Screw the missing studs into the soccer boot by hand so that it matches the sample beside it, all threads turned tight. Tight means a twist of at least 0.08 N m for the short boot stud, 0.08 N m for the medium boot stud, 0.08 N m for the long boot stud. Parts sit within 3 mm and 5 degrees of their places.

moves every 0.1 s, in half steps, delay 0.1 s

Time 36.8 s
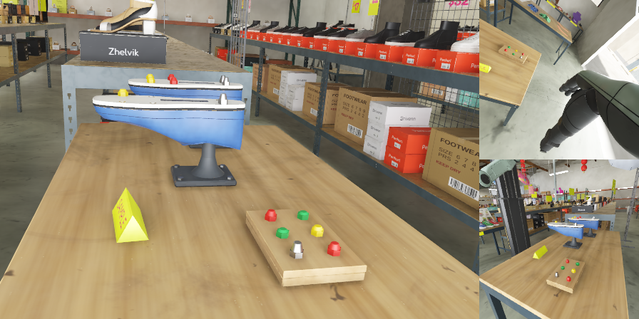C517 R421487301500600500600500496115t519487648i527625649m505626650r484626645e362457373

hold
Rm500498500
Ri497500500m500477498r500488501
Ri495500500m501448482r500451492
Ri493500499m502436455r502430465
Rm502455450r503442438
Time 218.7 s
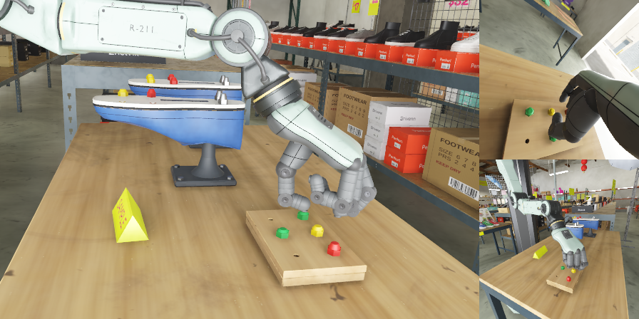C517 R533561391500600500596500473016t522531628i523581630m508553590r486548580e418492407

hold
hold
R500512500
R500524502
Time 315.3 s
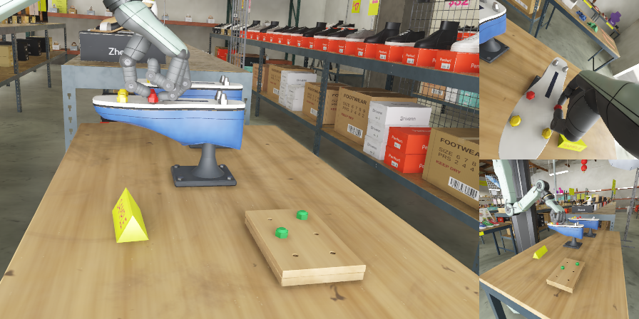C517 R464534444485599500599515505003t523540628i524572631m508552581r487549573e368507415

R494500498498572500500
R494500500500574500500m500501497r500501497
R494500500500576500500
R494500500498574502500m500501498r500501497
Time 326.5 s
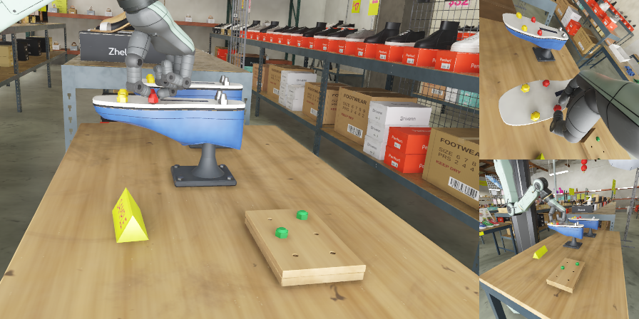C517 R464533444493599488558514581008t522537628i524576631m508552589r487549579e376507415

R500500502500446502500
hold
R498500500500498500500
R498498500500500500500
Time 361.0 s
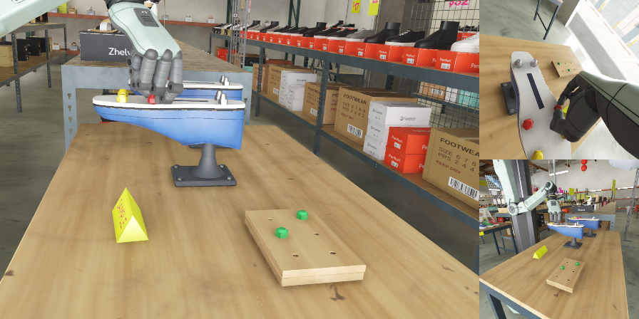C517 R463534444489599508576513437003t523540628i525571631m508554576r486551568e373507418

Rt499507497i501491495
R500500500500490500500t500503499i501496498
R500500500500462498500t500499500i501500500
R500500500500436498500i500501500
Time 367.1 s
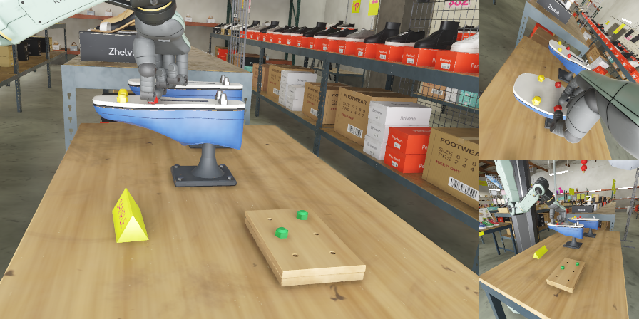C517 R465534445500600500511500599008t522537628i523576631m508552589r486549579e386505414

Rt500501501i500498500
R500506500t500504500i501495500
R498512500500502500500t500504500
R498508500500504500500i501495500
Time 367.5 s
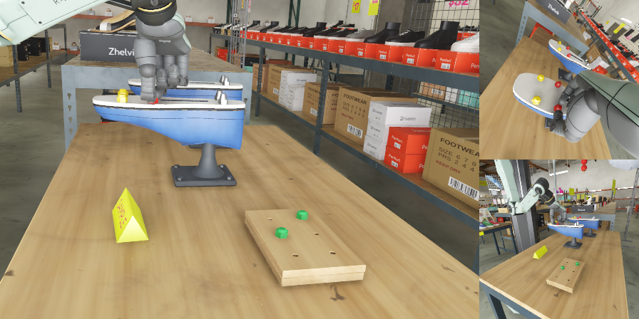C517 R465535445500600500511500599006t522538629i524574631m508553589r486548580e386505414

Rt501498500i500499500
R500504500500502500500t501503498i501495497m500500498r500500498
R500504500500508500500t502510495i502490494m500499496r500500496
R498504498498534500500t502515493i503486492
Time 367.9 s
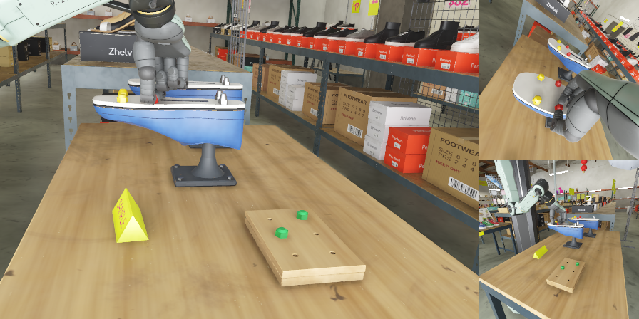C517 R465536445500600500514500599004t522539628i525571630m508553589r486549579e385505414

R498502498498562500500t502514494i502487493m500500496r500500496
R496502498500572500500t501514494i501486493m500500496r500500497
R496502498500566498500m500500496r500500497
R498502498500542498500m500500496r500501497
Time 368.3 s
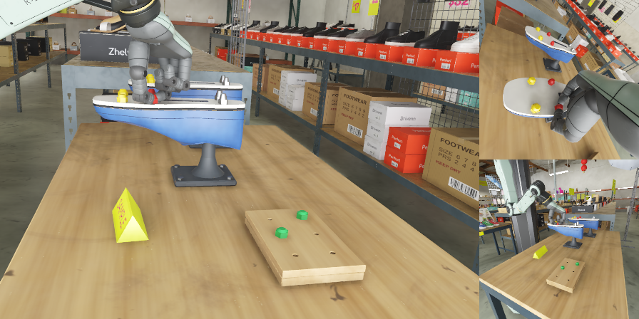C517 R465536445499600500550501586002t522540628i524570630m508552583r487549574e374507414

R498502500500518500500t502514493m500500496r500501497
R498504500500506500500
R498504500500504500500i503485492m500501497r500501497
hold
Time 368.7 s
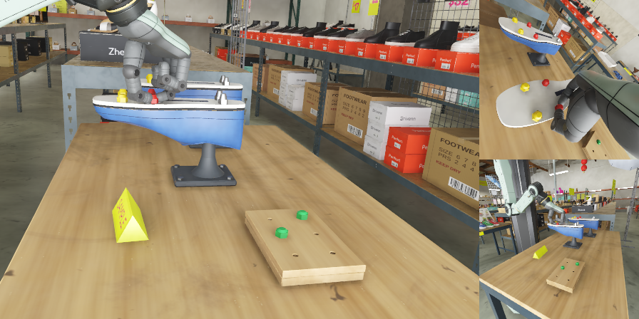C517 R465536444500600500566500575002t522540628i524570630m508552579r486550571e368507414

hold
R498496500t502511495i502489494m500501499r500501499
R498490500498498500500t501504498i501496498m500500501r500500501
R500490500498496500500t500499500i500500499
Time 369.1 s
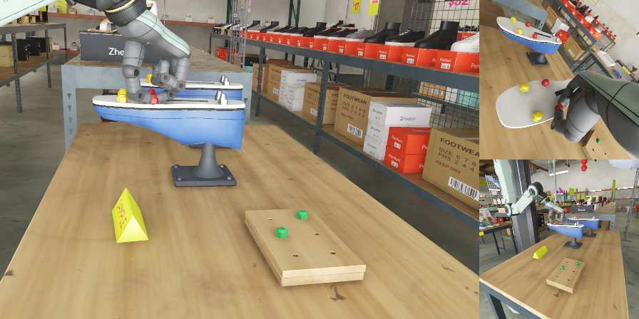C517 R465535444500600500567500574003t522540628i524570631m508554577r486551568e367507414

R500492500500494500500m500499501
Rt500498500i500501500
R500500500500496500500i500502500
Rt500497500i500503500
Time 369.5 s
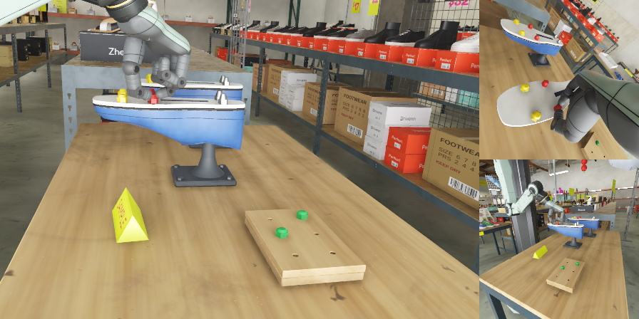C517 R465534444500600500565500576003t522539628i524571630m508553578r486550569e369507414

Rt500498500i499504500m500499504r500499504
Rm500500507r500499506
Rt500500501m500500507r500499507
R500502500t500501501i500498500m499500508r500499507
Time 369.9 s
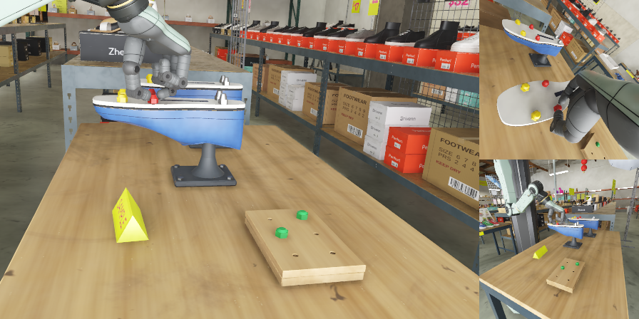C517 R465534444500600499564500577007t522537628i524575630m508552581r487549573e369507414

R500508500t500504501i500495501
R498512500500502500500t500504500
R498508500500504500500t500504500i500495500
Rt500498500i500499500
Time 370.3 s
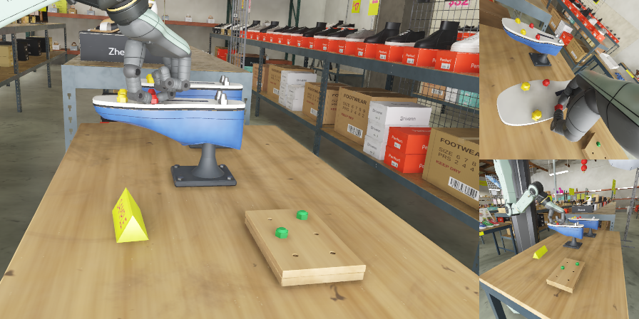C517 R465535444500600500564500577003t522539629i524572631m508552589r487548580e368507414

R498506500500502500500t501505497i501494496m500501499r500500498
R498506500500508500500t502511494i502488493m501500496r500500496
R498504500500530500500t502516492i503484491
R498502500500552500500m500500496r500500496
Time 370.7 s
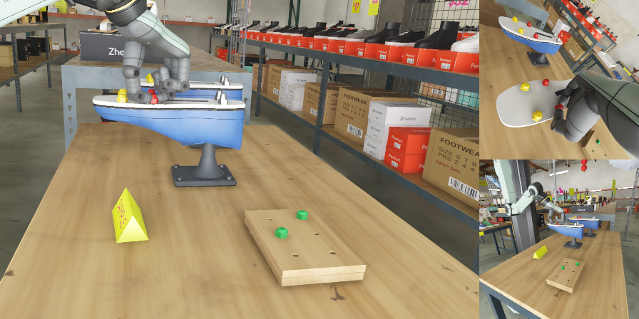C517 R465536444500600500567500574002t522540628i524571630m508552587r487548578e367507414

R496502498500560500500m500500496r500500497
R496502498500556500500t503516493m500500496r500500497
R498502500500536500500m500500496r500501497
R498502500500516500500
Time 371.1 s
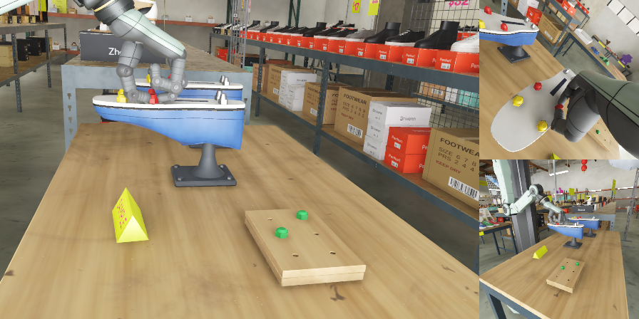C517 R465536444500600500591500541002t522540628i524570630m508552582r487549573e359507413

R498504500500506500500i503484491m500500496r500501497
R498504502500504500500
Rm500501497r500501497
hold
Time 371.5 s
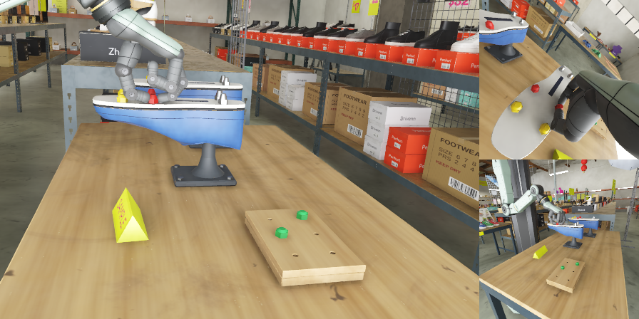C517 R464536444500600500594499534002t522540628i524571630m508552577r487550570e358507412

hold
R498496502t501508496i501491496
R498490502498494502500t499500500i500499500m500499501r500500501
R500490502498474500500t500499500i500500499
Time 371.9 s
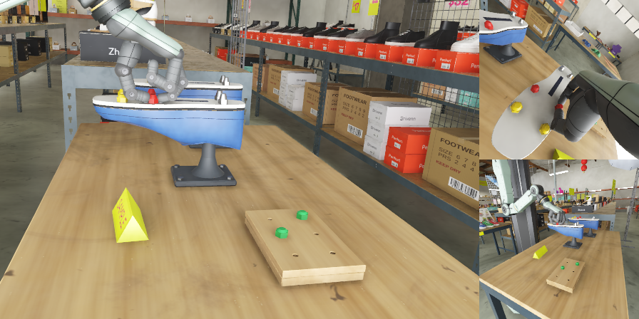C517 R464535444500600500594500533002t522541628i524571631m508553576r487551568e358507412

R500494502500454500500t500498500i500501499
R500500500500444500500i500502500
R502500500502440500500t500498500
R502500502502436502500t500498500i500503500
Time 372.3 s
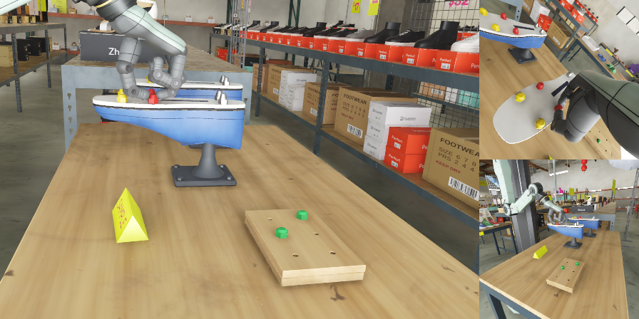C517 R464534444500600499580500560004t522539628i524572630m508552577r487551569e363507414

R502500502500430502500t500499500
R502500502500424500500m500500505r500498504
R502500502500428500500m500500507r500499506
R500500500500454502500m500500507r500499507
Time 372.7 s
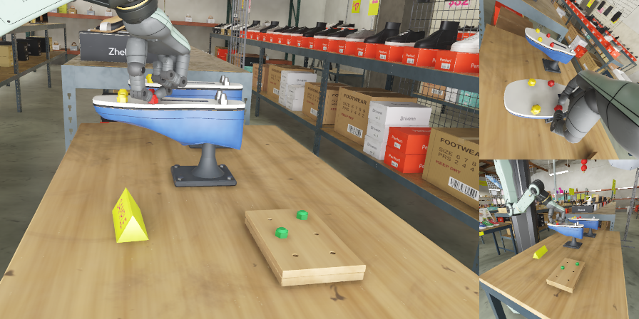C517 R465534445501600500538500593007t522538628i524575630m508552578r487550570e377507414

R500498500500482502500m500500507r500499506
Rt501499501m500500505r500499504
Rm500500504r500500503
R500500500500500500500
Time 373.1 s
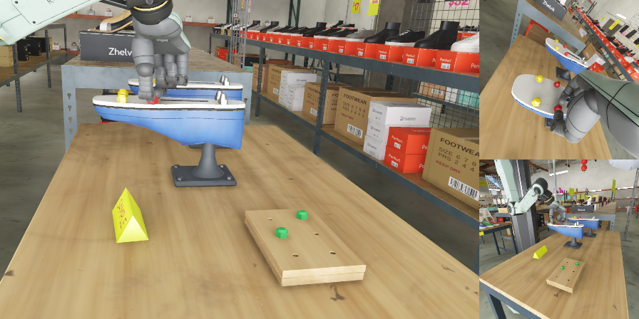C517 R465534445500600500517500599007t522537628i524575630m508552588r487548578e384506414

hold
R500502500t500502500i500499500
R500508500t500505500i500495500
R500512500500502500500
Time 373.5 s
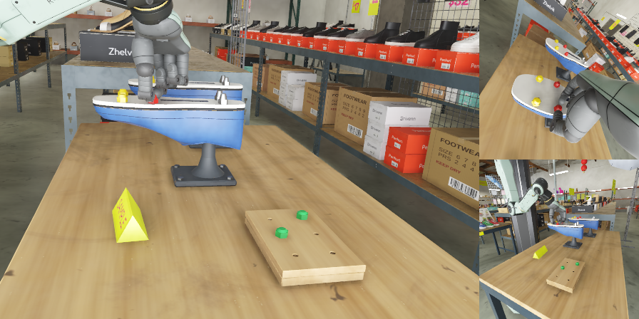C517 R465534445500600500517500599007t522537629i524575630m508552589r487549580e384506414

R500508500t499500500i501495500
R500504500500504502500t500501499i500498499
Rt501507496i501492496m500500497r500500497
R500504500500508500500t502514493i502487493m500499496r500500496
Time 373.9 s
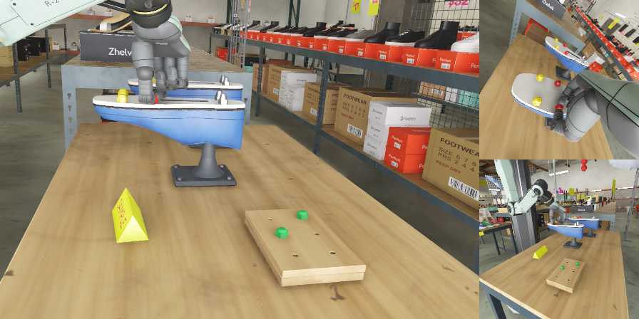C517 R465535445500600500519500598003t522539628i524571630m508552589r487549580e383506414

R500504498500534500500t502516493i503485492
R500504498498562500500t502517493i503485492m500500496r500500497
R500504498498572500500m500500496r500500497
R498504498500566498500t502517492m500500496r500500497
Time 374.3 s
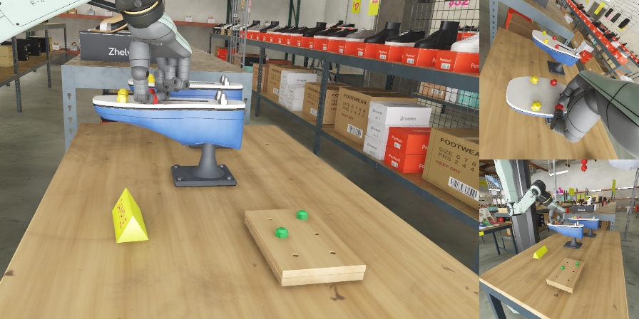C517 R465536445499600500543500590002t522540628i524570630m508551585r487549575e376507414

R500504498500540498500i503484491m500500496r500501497
R500504500500518500500m500500496r500501497
R500504500
R500504500498504500500m500501497r500501497
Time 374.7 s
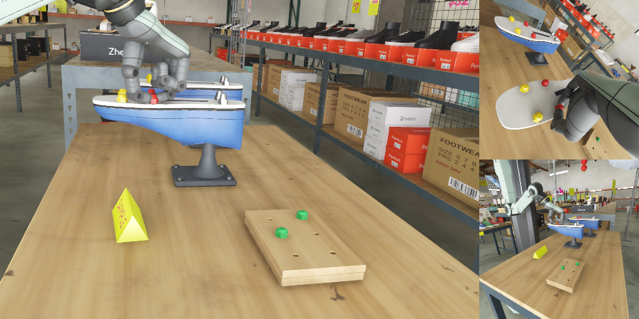C517 R465536444500600500570500572002t522540628i524570630m508551579r487550571e367507414

hold
hold
R500498500t501513494i502488493m500501499r500501499
R500492500500498500500t501504498i501496498m500500501r500500501
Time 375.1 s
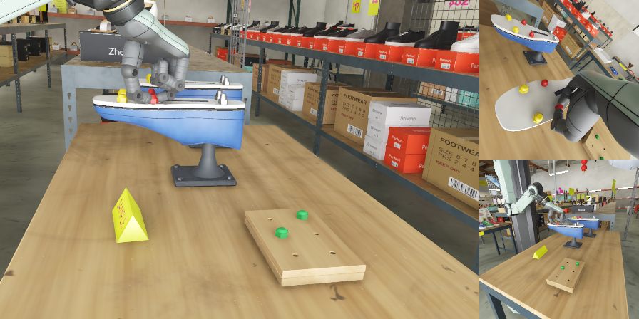C517 R465535444500600500571500571002t522540628i524570630m508552577r487551568e366507414

R500490500t500499500i501500500
Ri500501500m500499501
R500498500500498500500t500499500
R500500500500496500500t500498500i500502500
